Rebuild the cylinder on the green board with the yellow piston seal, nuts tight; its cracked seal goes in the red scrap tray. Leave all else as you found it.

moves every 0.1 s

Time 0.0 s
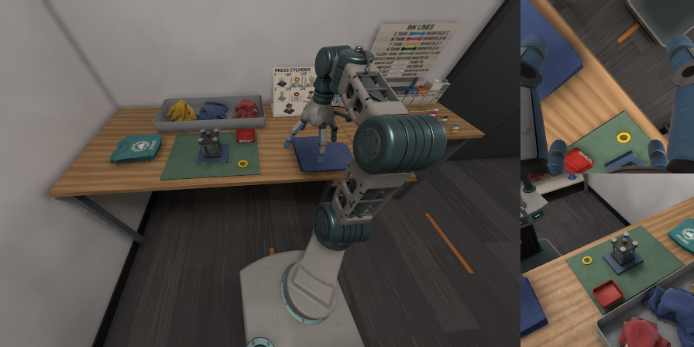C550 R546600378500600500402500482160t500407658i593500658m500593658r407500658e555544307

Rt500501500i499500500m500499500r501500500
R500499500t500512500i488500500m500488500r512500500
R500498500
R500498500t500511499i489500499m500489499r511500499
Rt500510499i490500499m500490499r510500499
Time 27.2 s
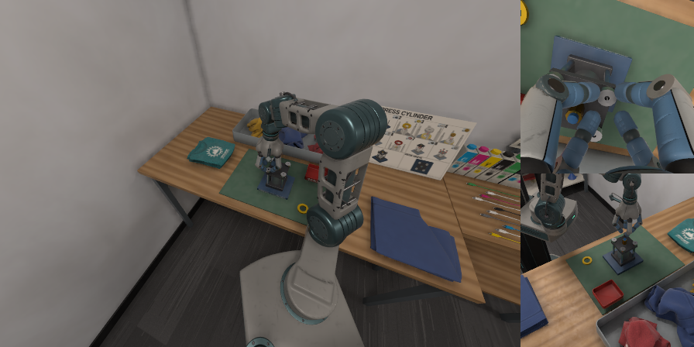C550 R508636380500600500445500583030t500475658i525500657m500525658r475500658e542546321

R501500500500553500500
R500500500500552500500
R500500500500552500500
R500500500500553500500
R500500500500553500500e499500499
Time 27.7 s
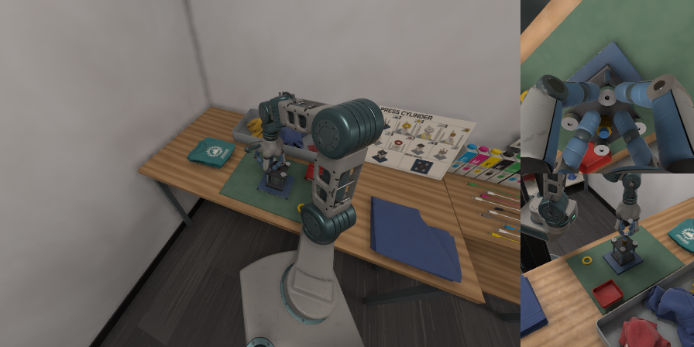C550 R508636380500600500538500593030t500475658i525500657m500525658r475500658e540545320

R500500500500553500500
R501500500500553500500
R500500500500552500500
R499500500500552500500
R500500500500553500500
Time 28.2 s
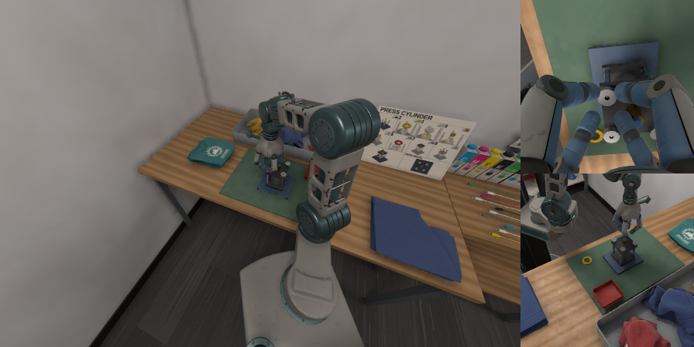C550 R508636380500600500598500520030t500475658i525500657m500525658r475500658e538545320

R500500500500553500500
R500500500501553500500
R500501500500549500500e497499498
R500505500500531500500
R500509500
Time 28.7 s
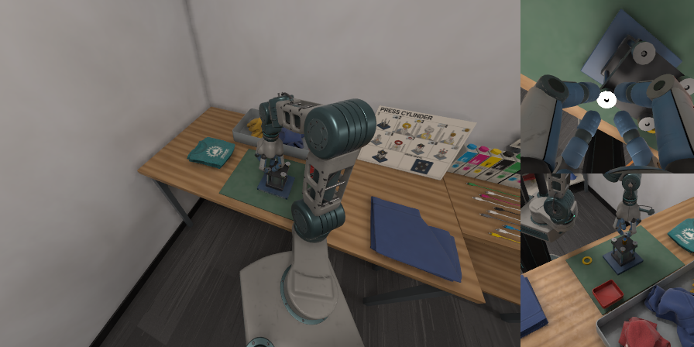C550 R508637380500600500585500447030t500475658i525500657m500525658r475500658e535545319

R500511500
R500511500
R500507500
R500502500
hold
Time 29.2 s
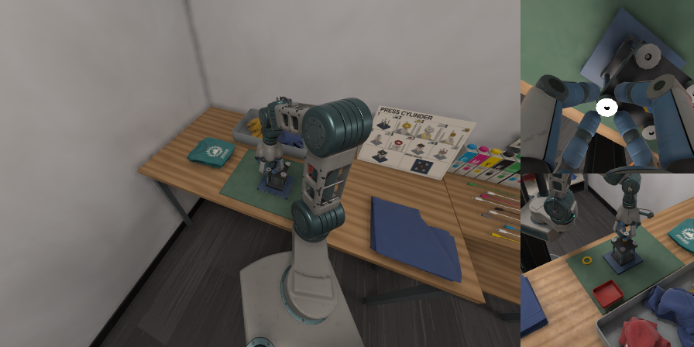C550 R508641380500600500585500447030t500475658i525500657m500525658r475500658e534545320

hold
Rt500506500i495500500m500494500r506500500
hold
Rt500506500r506500500
Rt500501499i495500500m500494499r501500499
Rt500503499i499500500m500498499r503500499
Rt500507497i493500497m500491496r510500496
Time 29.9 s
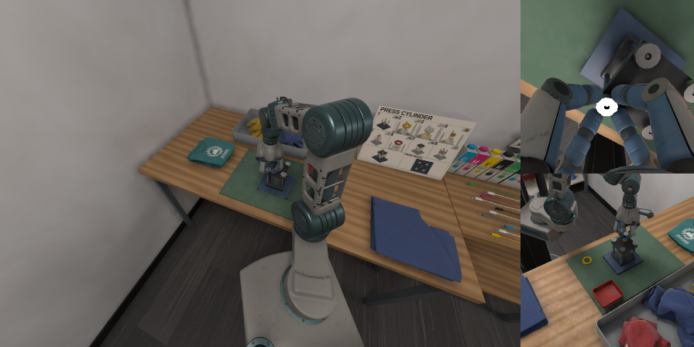C550 R508641380500600500585500447022t500480658i520500658m500520658r479500658e534545320

Rt500512495i487500493m500485493r517500493
Rt500510495m500486493r515500493
R500500500500497500500
R500500500500479500500
R500500500500459500500
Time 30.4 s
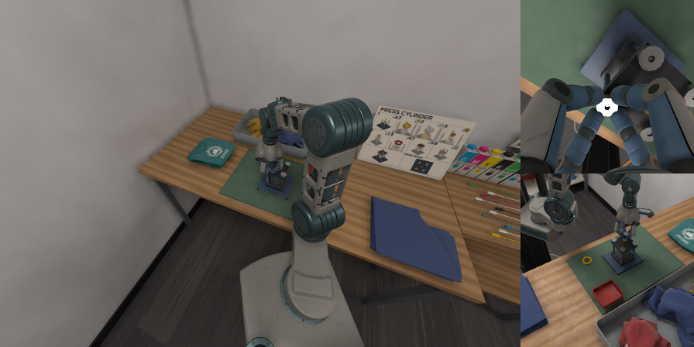C550 R508641380500600500588500452019t500481657i519500657m500519658r481500658e535545320

R500499500500449500500t500510496m500486493r514500493
R500499500500448500500t500511495i486500493m500484492r516500492
R501500500500448500500t500512495i484500492m500482491r518500491
R501500500500448500500t500513494i483500491m500482490r519500490
R500500500500448500500
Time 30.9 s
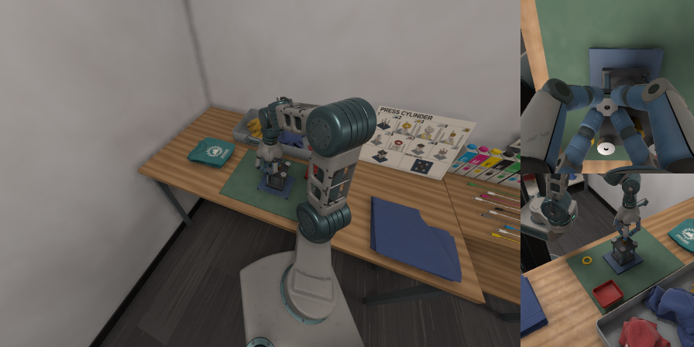C550 R508641380500600500587500549018t500481658i519500657m500519657r481500658e537545321

R500500500500448500500
R500500500500448500500
R501500500500448500500
R501500500500447500500
R500500500500447500500e507503503
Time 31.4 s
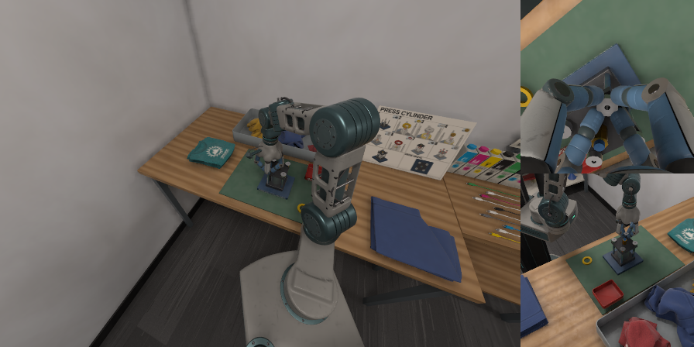C550 R508641380500600500508500600018t500481658i519500657m500519657r481500658e539546322

R500500500500448500500
R500500500500448500500
R500500500500448500500
R500500500500448500500
R500500500500448500500
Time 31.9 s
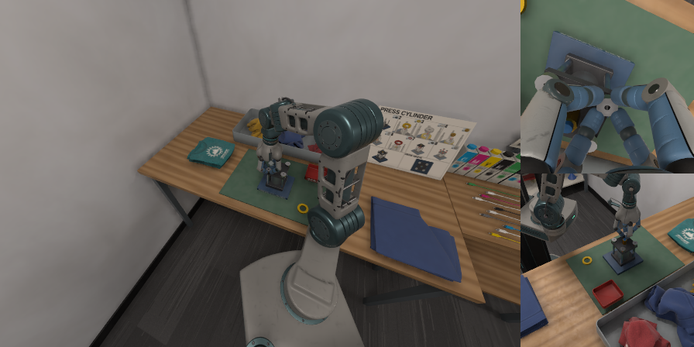C550 R508641380500600500423500564018t500482658i519500657m500519657r481500658e541547323

R500500500500448500500
R500500500500448500500
R500500500500448500500
R500500500500447500500
R500500500500447500500
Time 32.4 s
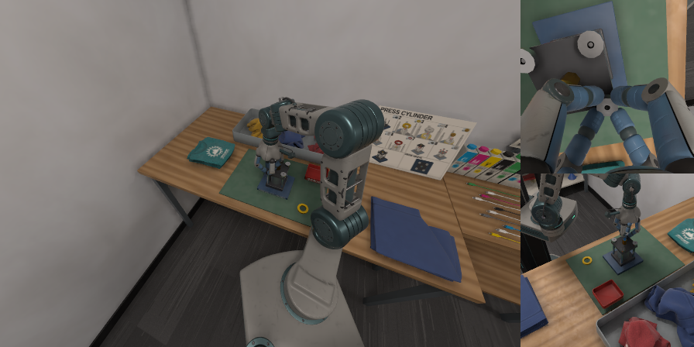C550 R508641380500600500404500473018t500482658i519500657m500519657r481500658e542548323

R500500500501448500500
R500500500501448500500
R500500500500448500500
R500500500500451500500
R500498500500469500500
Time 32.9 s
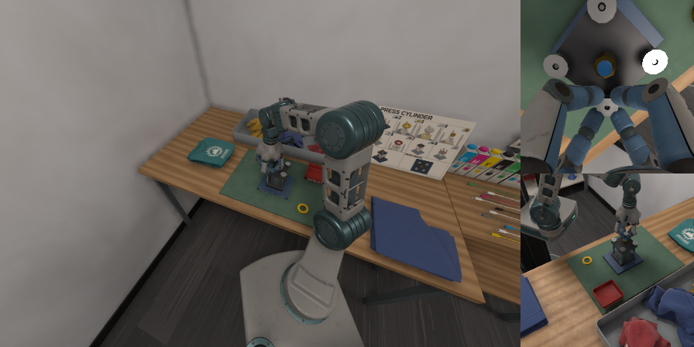C550 R508641380500600500466500406018t500482658i519500657m500519657r481500658e543548323

R500497500
R500497500
hold
hold
hold
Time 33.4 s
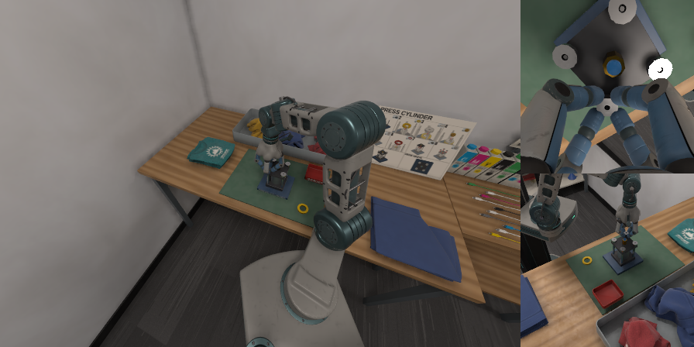C550 R508640380500600500475500403018t500482658i519500657m500519657r481500658e543548323

R500496500500517500500t500509496i489500494m500487494r513500493
R500491500500534500500
R500486500500541500500i488500494r514500493
R499482501500541500500t500511495i486500493m500484492r516500492
R493476505500541500500t500512494i484500492m500483491r518500491e498500500
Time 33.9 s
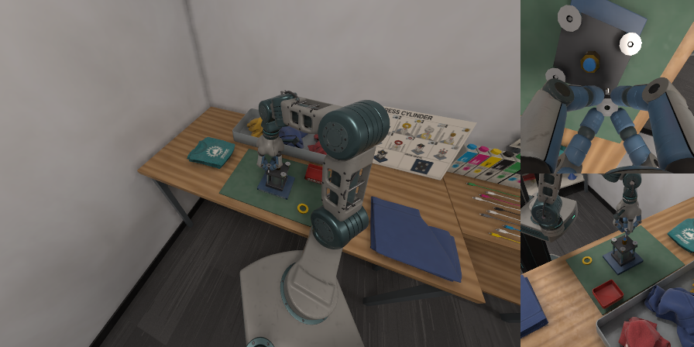C550 R508633381500600500423500436018t500482658i519500657m500519657r481500657e543547321

R483474510500541500500i483500491m500482490r519500490
R472488517499541500500
R463506523499541500500
R466526521500541500500
R475538516500542500500
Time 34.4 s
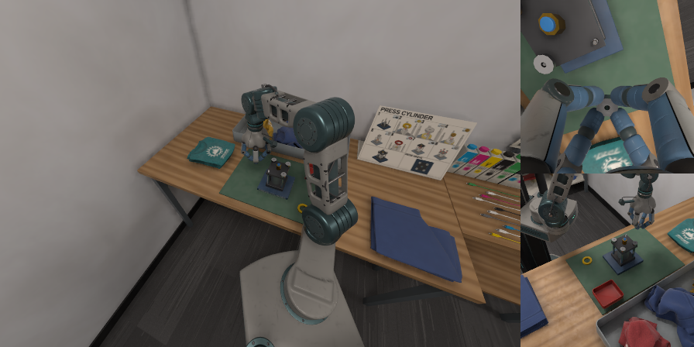C550 R493635390500600500400500506018t500482657i519500656m500519657r481500657e533550330

R484545510500542500500
R488550508501540500500
R492552505501532500500
R496551503501524501500
R498545501501513501500
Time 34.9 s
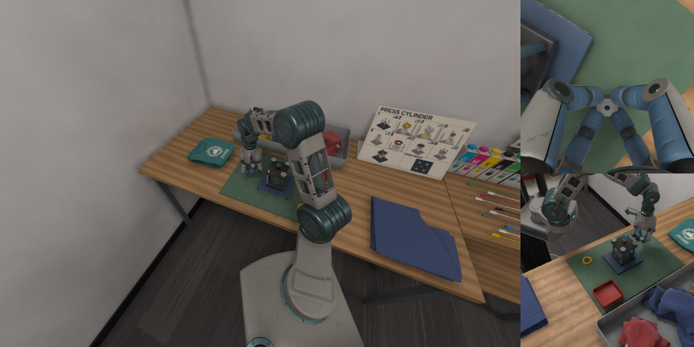C550 R487661393500600500421500561018t500482657i519500656m500519657r481500657e522557341

R500537500
R501525500
R501515500e500508505
R501509500500500500500
R500506499t500509496i489499495m500488494r513499494
